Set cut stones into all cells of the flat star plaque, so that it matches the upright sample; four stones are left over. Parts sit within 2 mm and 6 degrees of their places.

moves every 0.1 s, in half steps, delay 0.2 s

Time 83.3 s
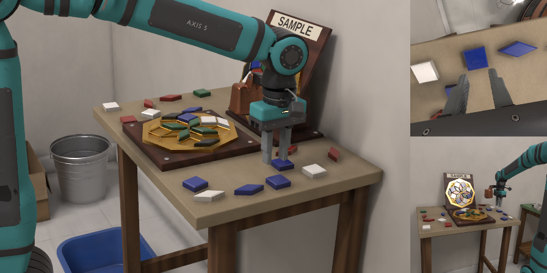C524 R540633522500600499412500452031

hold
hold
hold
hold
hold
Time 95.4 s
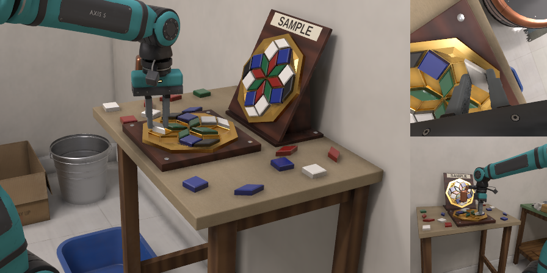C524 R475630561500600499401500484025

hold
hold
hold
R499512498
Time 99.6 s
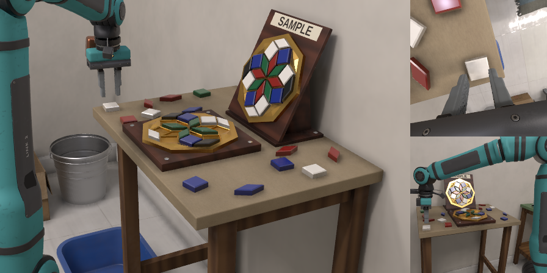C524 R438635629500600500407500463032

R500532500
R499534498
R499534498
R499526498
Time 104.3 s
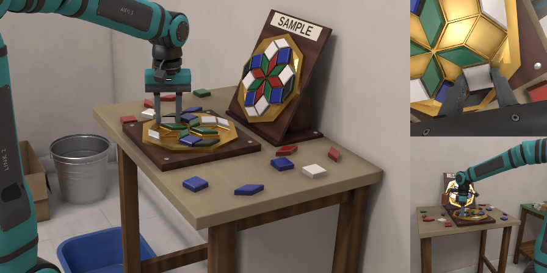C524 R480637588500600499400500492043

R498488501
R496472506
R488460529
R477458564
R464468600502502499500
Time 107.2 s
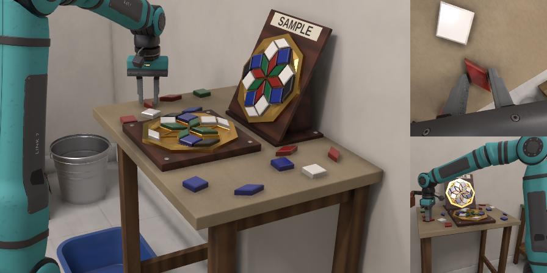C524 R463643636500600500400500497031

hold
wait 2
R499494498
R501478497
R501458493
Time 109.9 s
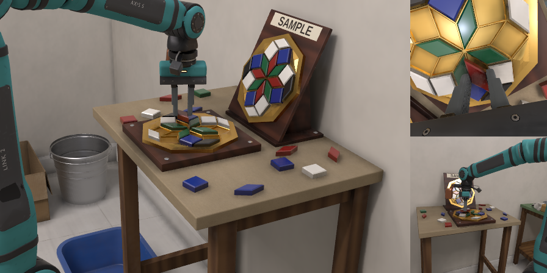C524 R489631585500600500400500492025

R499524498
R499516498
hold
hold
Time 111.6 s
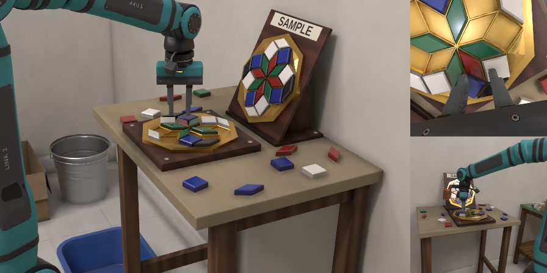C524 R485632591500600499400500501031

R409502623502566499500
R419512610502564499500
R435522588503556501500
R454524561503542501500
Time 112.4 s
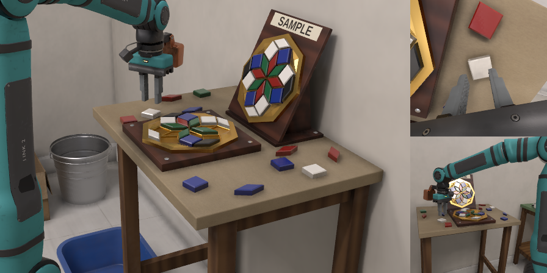C524 R467635617500600500413500549031

hold
hold
R499498498
R499504498500500500513
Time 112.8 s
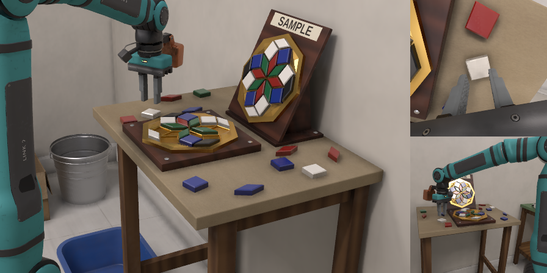C524 R467635617500600500413500550031

R499514498
R499522498500498500500
R499528498
R499532498
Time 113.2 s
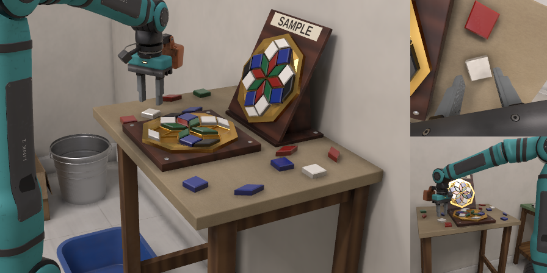C524 R467637617500600500413500550044

R499536498
R499532498
hold
hold
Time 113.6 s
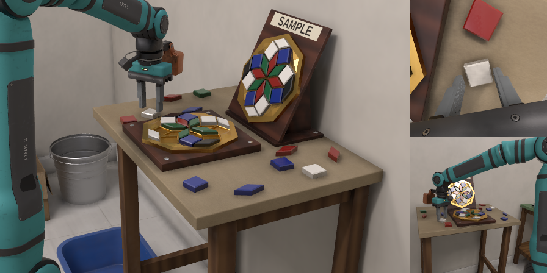C524 R467642617500600500413500549044

hold
hold
R499498498500500500460
R499498498500500500460
R499498498500500500460
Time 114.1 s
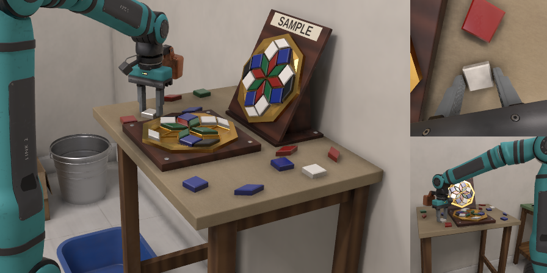C524 R467643617500600500413500549044

hold
R499494498
R499478498
R500458494
R507430475502510499500
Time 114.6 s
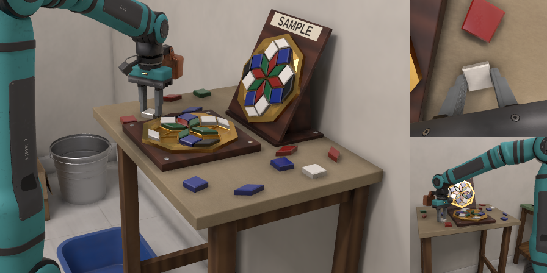C524 R467643617500600499413500549037

R513414449502524499500
R524420414500544500500
R533438382500558500500
R538464360498570501500
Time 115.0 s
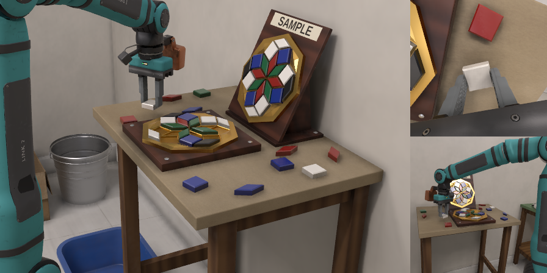C524 R468633612500600500418500557037

R543482349498574501500
R543492345497578499500
R545496344497578499500
R543502345497578499500
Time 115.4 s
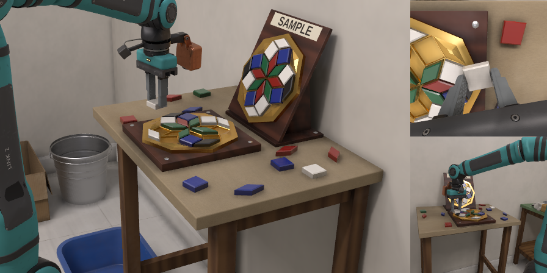C524 R473628594499600500439499579037

R540506353497574499500
R533514377497564499500
R525520405497550499500
R516518441
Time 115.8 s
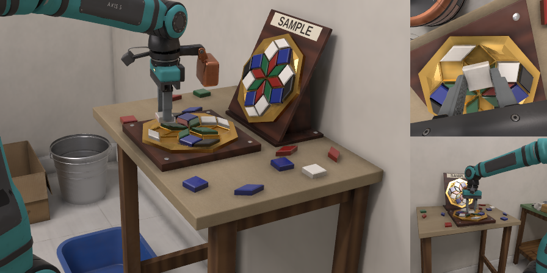C524 R480629570499600500478500598037

R508512468499516498500
hold
hold
hold
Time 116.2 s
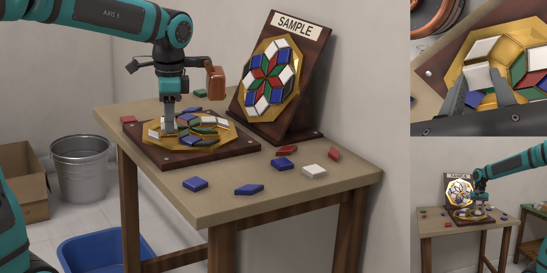C524 R482632563500600500492500600037

hold
R499510498
R499522498
R499532498
R497532499
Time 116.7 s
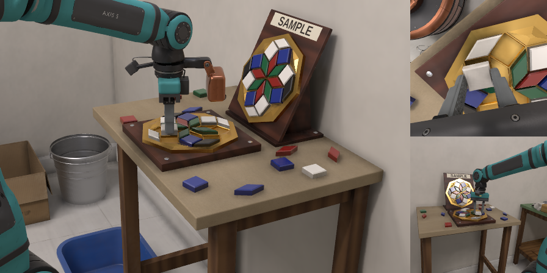C524 R482632562500600500492500600037

R497522497
hold
hold
hold
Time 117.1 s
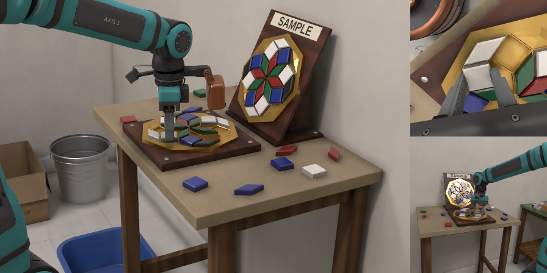C524 R482637562500600500492500600037

hold
R499498498500500500510
R499498498500500500506
hold
hold
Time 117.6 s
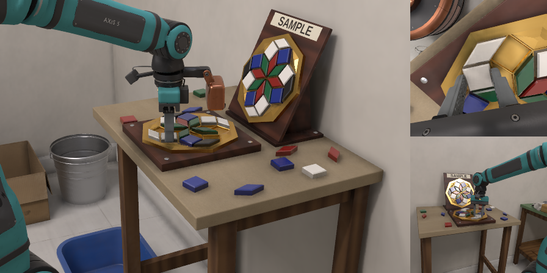C524 R482637562500600500492500600043

R502490499
R506474498
R528462488500506500500
R562460476500514500500
R597468463500528500500
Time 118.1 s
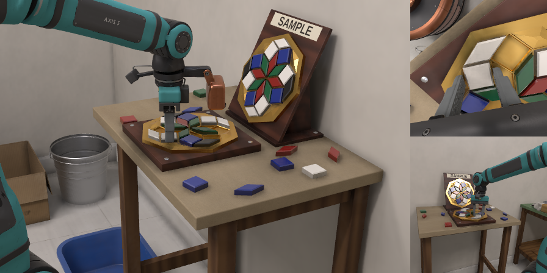C524 R482636562500600500492500600043

R627480455500542500500
R641490449500554500500
R649496446500562500500
R652498444499566498500
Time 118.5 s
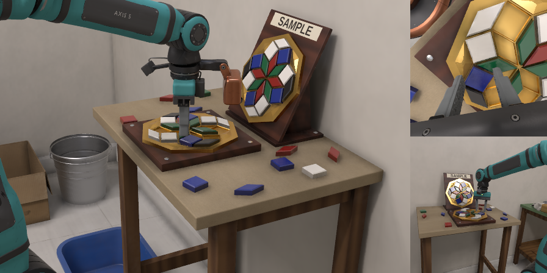C524 R496631557499600500506500600043

R652498444499566498500
R652500444497568499500
R652500444497568499500
R654500443497568499500
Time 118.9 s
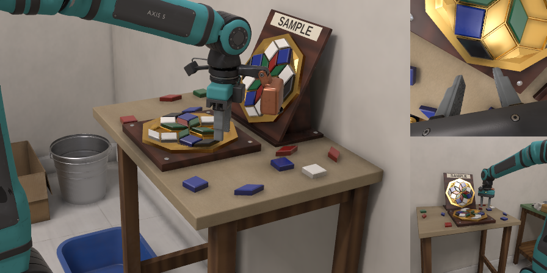C524 R518631549499600501538500593043

R654498443499568498500
R650502445499566498500
R647506447499564498500
R628514452497556499500
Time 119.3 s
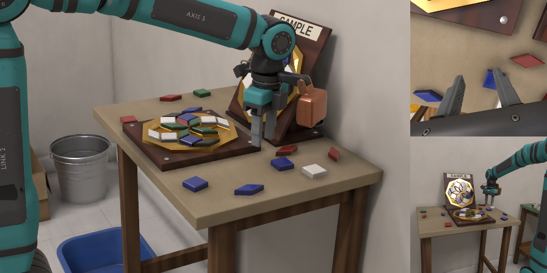C524 R541631541499600501567500574043

R603524461497544499500
R571524472497528499500
R539518485499516498500
hold
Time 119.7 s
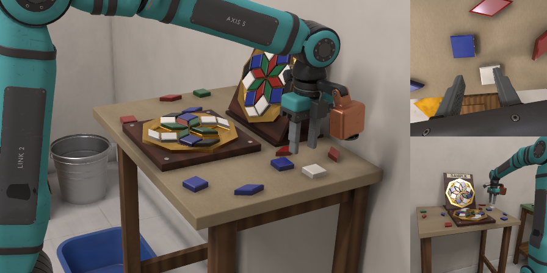C524 R559633534499600500585501553043

hold
hold
hold
hold
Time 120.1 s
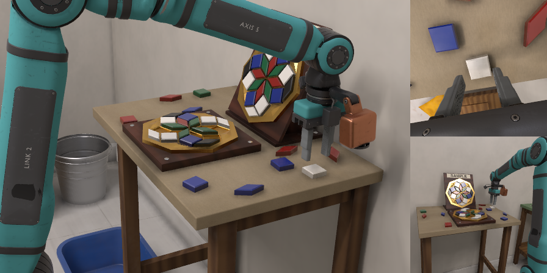C524 R563635533500600500587500548043

hold
R498496501
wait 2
R498518501
R498536501
R498548501
R498546501
R498532501
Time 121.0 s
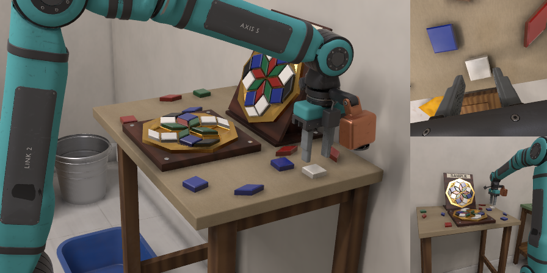C524 R563637533500600500587500548043

hold
hold
hold
hold
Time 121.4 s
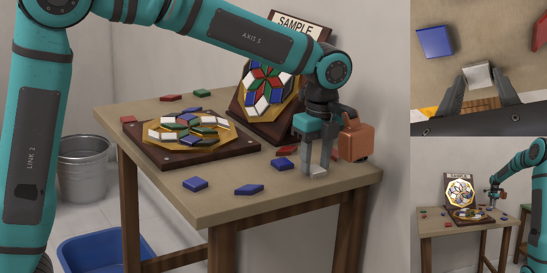C524 R563643533500600500587500548043

R497498499499500498460
R497498499499500498460
R498498501500500500460
R498496501500500500500
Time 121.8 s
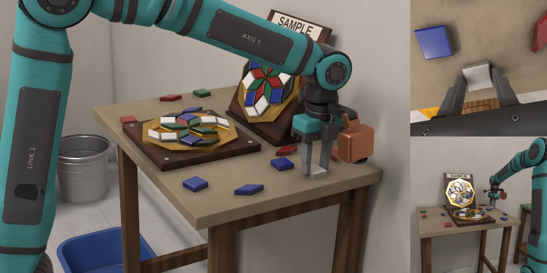C524 R563643533500600500587500548037

R498494501
R498480501
R494460502
R480434509500504500500
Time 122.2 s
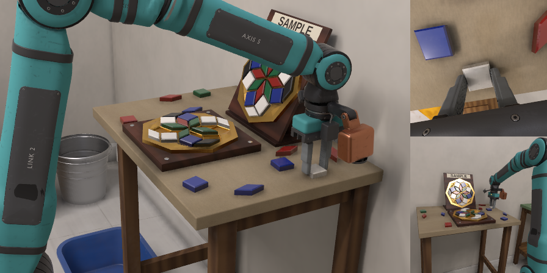C524 R563643533500600500587500548037

R460416519500508500500
R431420536500514500500
R403436552500520500500
R382462565500524500500
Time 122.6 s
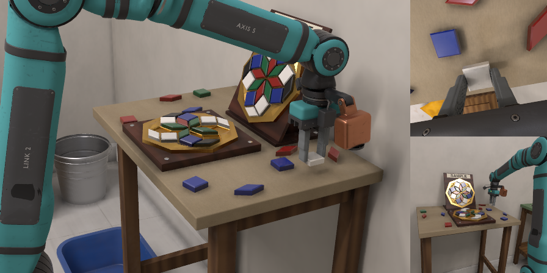C524 R560634535500600500589500546037

R371480570500526500500
R366490572501528502500
R364496573501528502500
R364498573501530502500
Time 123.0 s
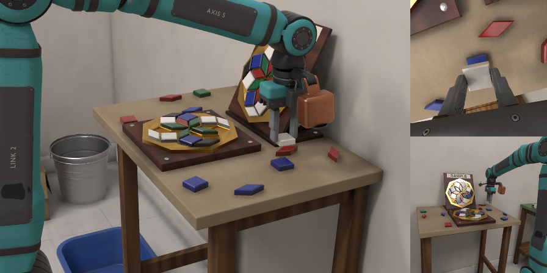C524 R541628546501600499594499534037

R366500572501530502500
R368502569501530502500
R376506566501528502500
R395514555501522502500
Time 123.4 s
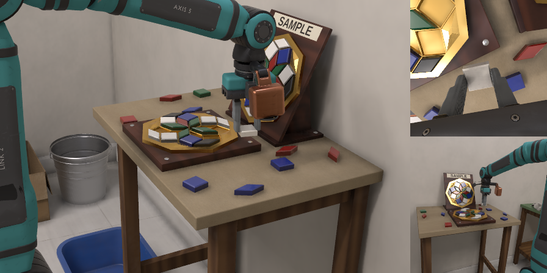C524 R522628556501600499598500519037

R420518542501516502500
R450518526
hold
hold
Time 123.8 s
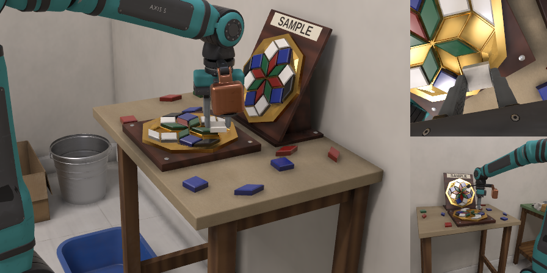C524 R508631564500600499600500509037

R496500500502502499500
R497498499
hold
R497496499500500500500
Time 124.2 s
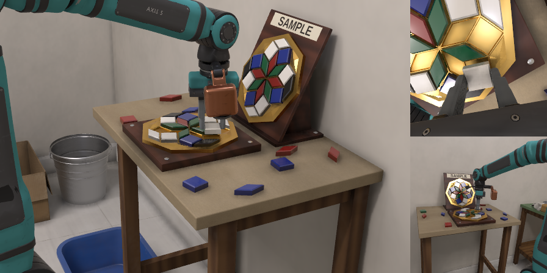C524 R507632565500600500600500508037

R497500499
R499510498
R499522498
R499530498
R499530498
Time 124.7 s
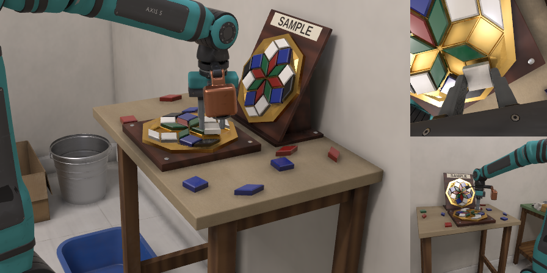C524 R507632565500600500600500508037

R499522498502500499500
hold
hold
hold
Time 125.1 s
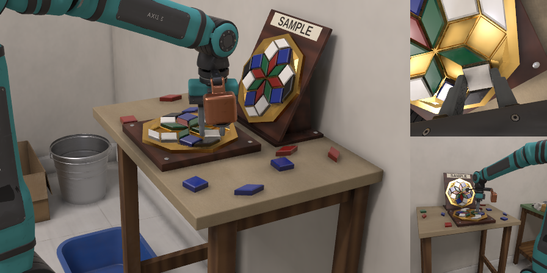C524 R507636565500600500600500508037

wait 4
R499498498
hold
hold
R499498498500500500510
R499498498500500500506
hold
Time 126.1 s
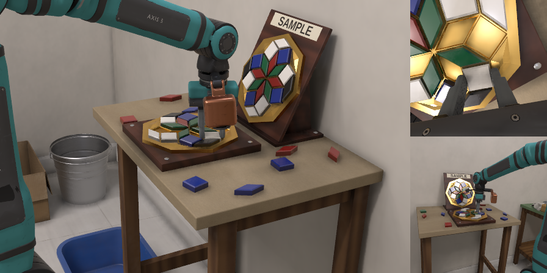C524 R507637564500600501600500508037

hold
R501488497
R505472496500502500500
R523460484506514500500
